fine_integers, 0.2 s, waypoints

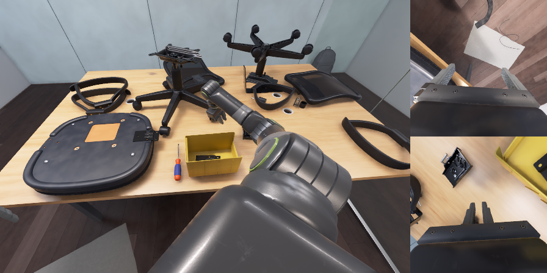R 458 -619 121, -13 -35 -93, 2 94 -35, 15. L 641 234 163, 0 0 -100, 0 100 0, 110. Camera 108 -64 683, 44 -53 -73, -76 -65 0
45783,-61892,12118,-617,-29667,5388,1508,64120,23386,16254,-6,-31394,-44,11000

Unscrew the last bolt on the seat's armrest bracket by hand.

49671,-57963,13320,-6491,-30135,5568,1508,64091,23409,16250,-3,-31405,-22,11000
